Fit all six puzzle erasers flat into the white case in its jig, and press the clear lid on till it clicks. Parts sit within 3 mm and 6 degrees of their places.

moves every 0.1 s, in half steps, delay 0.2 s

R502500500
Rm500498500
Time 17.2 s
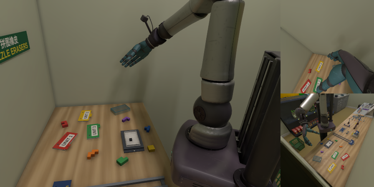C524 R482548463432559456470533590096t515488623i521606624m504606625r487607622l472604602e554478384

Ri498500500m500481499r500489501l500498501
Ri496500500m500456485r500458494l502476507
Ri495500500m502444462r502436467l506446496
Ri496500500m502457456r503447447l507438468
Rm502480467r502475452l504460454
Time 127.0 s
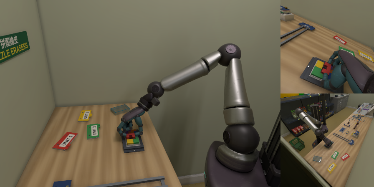C524 R492619409501595469402496483021t517522607i517571608m506545563r490543556l478541551e596533444

hold
hold
Rt500506498i501493498
Rt500502499i500498499
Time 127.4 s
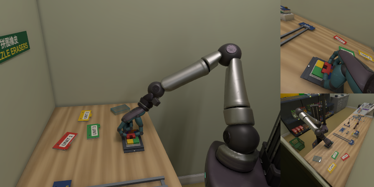C524 R492619409501595469402496483021t517522606i517571608m506545563r490543556l478541551e596533444

Rt500499500i500501500
Rt500496501i500503500
Rt499494501i500504500
Rt498493501i499506499m500499505r500498504l500500503
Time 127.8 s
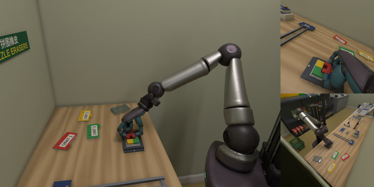C524 R492620409501595469402496483022t517522606i516573608m506545563r490543556l478541551e596533444

Rt497493501i499504499m500498507r500499504l500499503
Rm500499508r500498507l501498506
Rt498495501m500499507r500500504l500499504
R504504500r500500504l500500503
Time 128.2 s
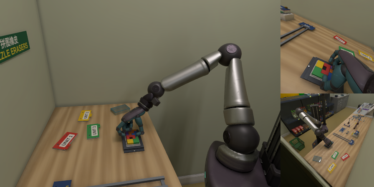C524 R492619409501595469402496483029t516516607i516578608m506544569r490541560l478540554e596533444

R504502500498500502500t498496500m500500503r500500502l500500502
R504494500r500500502
R502482498
R502464498r500499501l500500501
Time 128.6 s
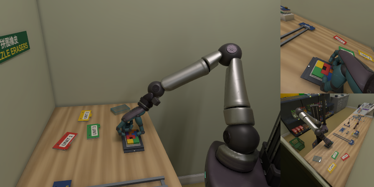C524 R492619409501595469402496483032t515514608i516578608m506543574r490541564l478540558e596533444

R502448500t501502499i500499500r500499501
R502446500t502504499
R502454500r500500501l501500501
R502470498
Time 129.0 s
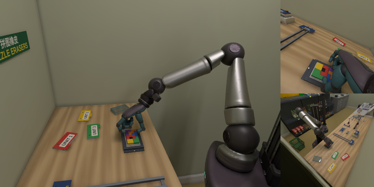C524 R492612409501595469402495483031t515514607i516577608m506544574r490540565l478540559e599531442

hold
hold
hold
hold
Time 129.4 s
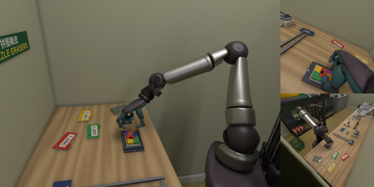C524 R492609409501595469402495483029t516516607i516577608m506544574r490540566l479540559e600530440

Rt500500501i500501502m500500501
Rt501496508i500507510m499501512
Rt503487515i502518516m498513534
Rt499477515i505524514m499544548
Rt498477508i506518507m501558538
Rt498485503i506507502m502550518
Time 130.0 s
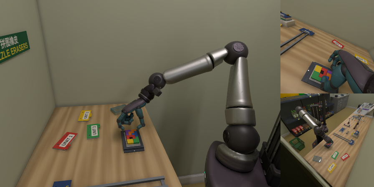C524 R492609409501595469402495483045t518509618i516590621m505548597r490540566l479540559e600530441

Rt499492500i504503500m502525502
Ri502502499m501510499
hold
Rm500502500
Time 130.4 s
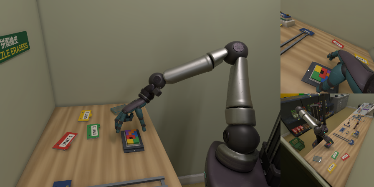C524 R492609409501595469402495483096t516489623i523604625m506603626r490540566l479540559e600530441

hold
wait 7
R499486508502504500500t500504501i500501500m500498500
R496476517504508500500t500510502i500491500m500488500
R492468533510516501500
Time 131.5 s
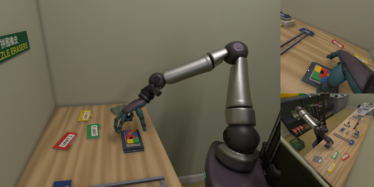C524 R492609409501595469402495483096t515488623i523601626m507606625r490540566l479540559e600530440

R487470546516524500500t500508501i500492499m500488500
R485474558524532499500i501499499m500495500
R480480569528536499500t499503500i501499500m500497500
R479484575528538499500t499503500
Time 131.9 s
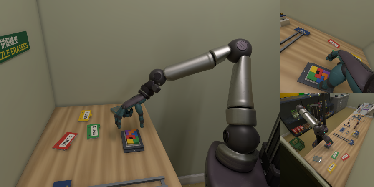C524 R490604414498597474400496492079t516498625i523592626m506593625r490540566l479540559e601524432

R477488581526540497500i500497500m500498500
R478490585522542495500t500502500i499500500m500499500
R477492591518546496500t501503500i499499500m500498500
R477494595512548497500t500501500i500501500m500501500
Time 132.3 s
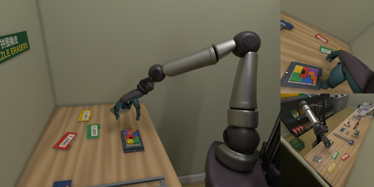C524 R486602427496599490401497513074t515501625i524590626m506591625r490540566l479540559e596517418

R475496600506548497500
R476500602500548500500
R478506601496548500500
R478510601496548500500
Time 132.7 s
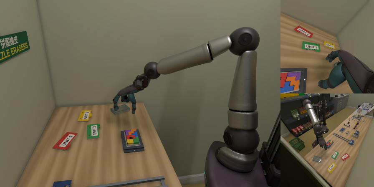C524 R482602443496600496408498538073t515503625i524591626m506591625r490540566l479540559e587515414

R478514601496548500500
R477518599502548498500e438522521
R479524595505548495500e434524520
R482532585507544491500
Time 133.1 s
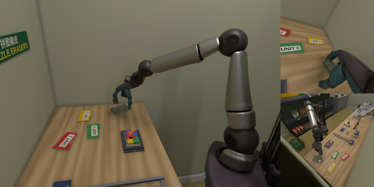C524 R478603459495600494421499561073t515503625i524591626m506591625r490540566l479540559e579518418

R482536573507538491500
R488542552505526493500
R492542531505516495500
R498532514504508498500
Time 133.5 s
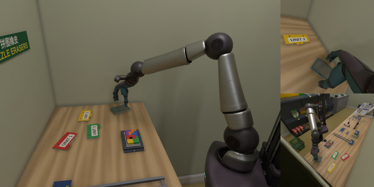C524 R475609473499600498438501578073t515503625i524591626m506591625r490540566l479540559e568523421

hold
hold
hold
hold
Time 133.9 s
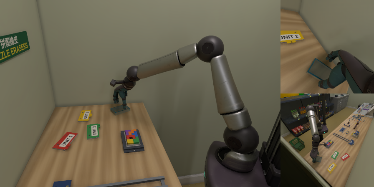C524 R474614476500600500442500582073t515503625i524591626m506591625r490540566l479540559e565524421

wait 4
R504508498
R504518498
R504528496
R502532498
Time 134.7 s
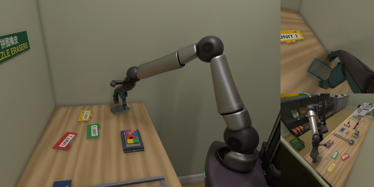C524 R474615476500600500442500582073t515503625i524591626m506591625r490540566l479540559e565524421

R502530498
R502524500
hold
hold
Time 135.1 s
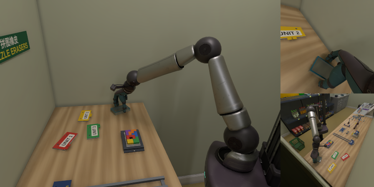C524 R474620476500600500442500582073t515503625i524591626m506591625r490540566l479540559e563525421

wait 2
Rt500503500i500496500m500495500
hold
Ri500496500m500495500
Rt500503500i500496500m500495500
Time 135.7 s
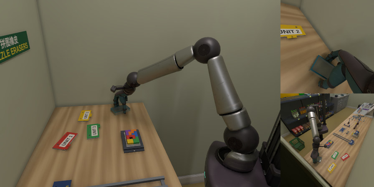C524 R474621476500600500442500582070t515504625i524589626m506589625r490540566l479540559e562525422

Rt500503500i500495500m500495500
Rt500503500m500495500
Rt500503500i500495500m500495500
Rt500503500i500495500m500495500
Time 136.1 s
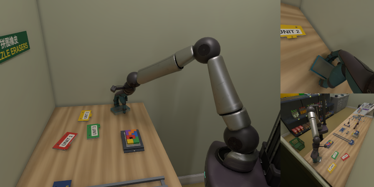C524 R474621476500600500442500582061t515507625i524584626m506583625r490540566l479540559e562525422

Rt500499500i500495500m500499500
Rt500501500i500499500m500499500
Rt500508499i500498499m500497499r500500499l500500499
Rt501515499i499496499m500494498r500500497l500500497
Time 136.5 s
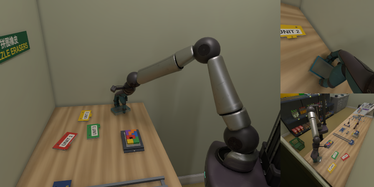C524 R474621476500600500442500582058t515507625i524580626m506580626r490540566l479540559e562525422

R502490498t501515499i499494499m500493498
R502472498t501516499i499491500m500491499r500500497
R503456492500496500500r500500497l501501498
R508446479498490500500l501501498
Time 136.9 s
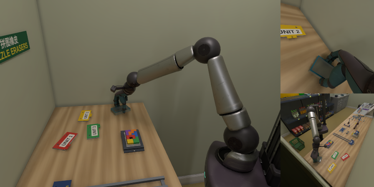C524 R474619476500600500442500582055t515509624i523580625m506580625r490540563l479540557e563525421

R513446460498480502500r500500497l501501498
R519450439496470502500i500493499r500500497l500500498
R523458423498460502500
R526468410498454502500r500501497l500500498
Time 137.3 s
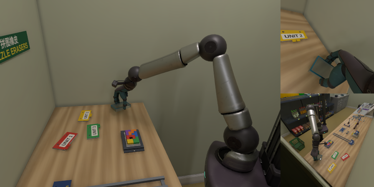C524 R475611471499600499435500576055t515509624i524579626m507579626r490540560l479541554e569521419

R527476404500452500500
R527482402502452498500
R527486402505452495500m499492498r499501499l500501499e552484482
R527490402507452495500
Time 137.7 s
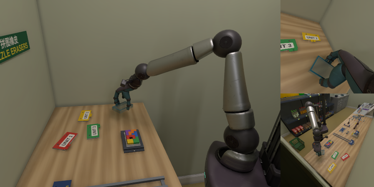C524 R479607456499600499418500557055t515509624i524579626m507579626r491541557l479541552e579517415

R527494402507452495500
R529496402506452497500r500501499l500500499
R529498402504452498500
R531502402502450500500
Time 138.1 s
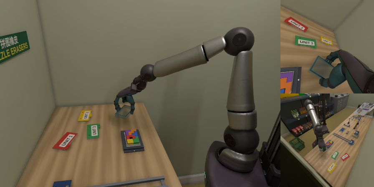C524 R484605440502600504406500533055t515509624i524579626m506579625r490542557l478542551e587515412

R531506402498450500500
R533510403494452501500
R531514408490454499500
R530518416490458499500e529520557
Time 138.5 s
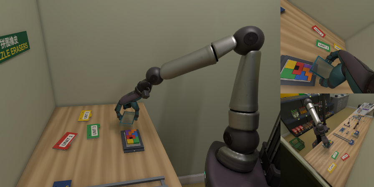C524 R488606424501600504400501506055t515509624i524579626m506579625r490543556l478541551e593514411

R524524431490464499500e517522558
R518532452494474501500e504520550
R511530471496484500500
hold
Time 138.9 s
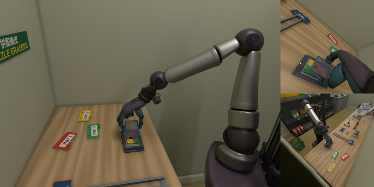C524 R492610412501600500401501485055t515509624i524579626m506579625r490543556l478541551e597517419

R503508494
hold
hold
hold
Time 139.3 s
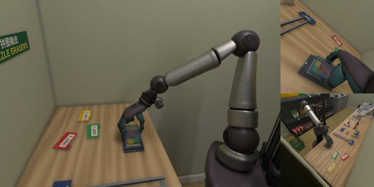C524 R493613410501600499402500481055t515509624i524579626m506579625r490543556l478541551e596518421

R498502500500498498500
R496504500502498498500
R496508500504498496500
R496510498503498494500
R498510496505498493500
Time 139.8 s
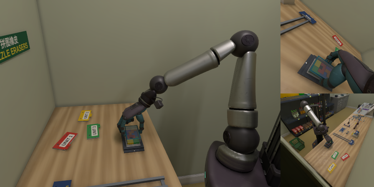C524 R492614410502600499402502481055t515509624i524579626m506579625r490543556l478541551e595518422

R495510495503500494500
R498510496504500496500
R500508498
R504506502
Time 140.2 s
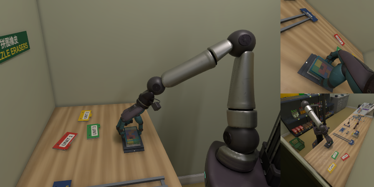C524 R492615410506600502402506480055t515509624i524579626m506579625r490543556l478541551e592518421

R506504503
R507502505
R507500507
hold
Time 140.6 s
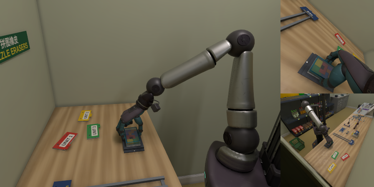C524 R492616410506600502402506480055t515509624i524579626m506579625r490543556l478541551e591518421

R507500505498500502500
R507500505496500504500
R507500505497500506500
R506500503497500508500t500514499i499491499m500490498
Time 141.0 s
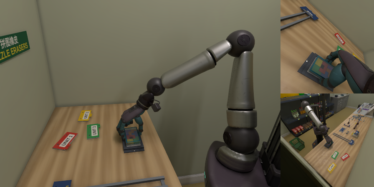C524 R492616411505600501402505480055t515510624i524580625m506580625r490543556l478541551e592518422

R504502502497500506500
R504502500
R502504498498500502500
hold
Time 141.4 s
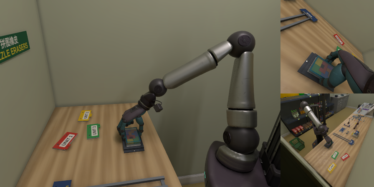C524 R492617411501600499402501480055t515510625i524580625m507580625r490543556l478541551e594519424

R502502498
R502500498
R502500498
hold
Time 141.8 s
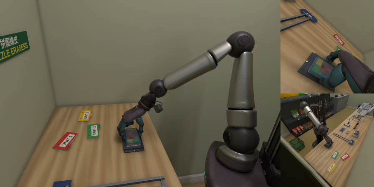C524 R492617411501600499402501480055t515509625i524580625m506579625r490543556l478541551e594519424

hold
Rt500508500i499496500m500496500
Rt500501500i500501500m500500501
Rt500498500i500502500m500502500
Rt500496500i500504500m500504500
Rt500494500i500509500m500509499r500499502l500499501
Ri500508500r500497503l501497503
Rt500499500i500505500r500498506l501498505
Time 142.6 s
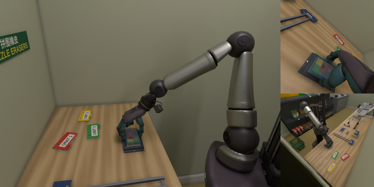C524 R492618410501600499402501480064t515505625i524584626m506584626r490542556l478541551e593519424

Rm500501500r500499504
Rr500500503
Rr500500502l500501503
R502496500r500500502l500500504
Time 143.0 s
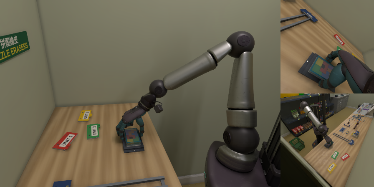C524 R492617410501600499402501480070t515504625i524589626m506589625r490540562l479539556e593519424

R506492499502500502500r500500502
R506484499r500500502
R506478499r500500502
R504476500r500500502
R502480500
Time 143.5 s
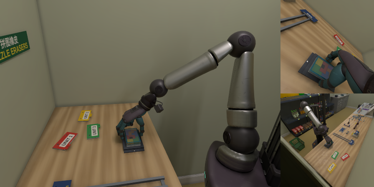C524 R493616410500600500402500480070t514504625i524589626m506589625r490540564l478539560e595519423

R502486500
R502492500
hold
hold
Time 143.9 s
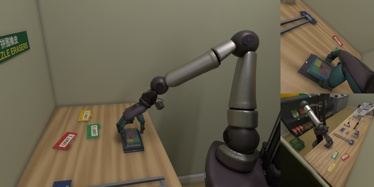C524 R493613410500600500402500480070t514504625i524589626m506589625r490540566l478539560e596518422

hold
Rt501511500i500489500m500488500
hold
Rt500510500i500489500m500488500
Rt500510500i500489500m500493500
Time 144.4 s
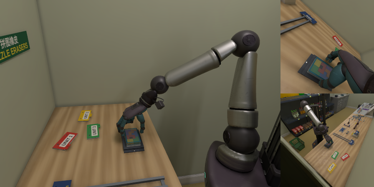C524 R493613410500600500402500480060t515509625i524584626m506583625r490540566l479539560e596518422

Rt500509500i500495500m500495500
Rt500504500i500494500m500495500
Rt500504500
Rt500503499i500496499
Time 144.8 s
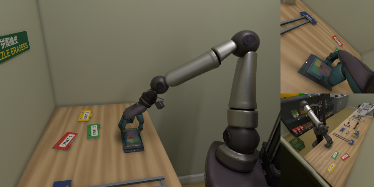C524 R493613410500600500402500480037t515521625i524573626m506573625r490540566l479539560e596518422

Rt500510498i499494499m500495499r500500498l500500498
Rt500501500i500500499m500499500r499500500l501500500
R502500500i500502500r500500501
R502504500m500502501r500500501l500500501
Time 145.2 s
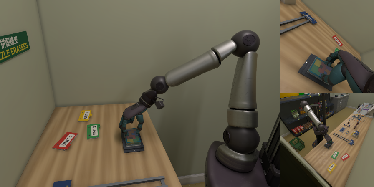C524 R493613410500600500402500480026t515527624i523568625m506569625r490540565l478539559e596518422

R502508500
R502510500m500501500
R502510500
R502512500
